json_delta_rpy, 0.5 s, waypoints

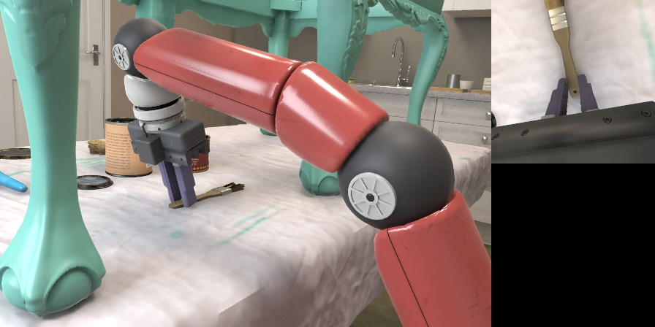R 482 -239 17, -18 -29 -94, -86 51 0, 18. Camera 327 387 209, 10 -97 -21, -99 -11 6

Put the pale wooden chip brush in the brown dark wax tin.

{"arm": {"position": {"x": 65.6, "y": -85.1, "z": 85.3}, "rotation": {"roll": -15.9, "pitch": -30.2, "yaw": 10.6}, "grip": 0.09}}
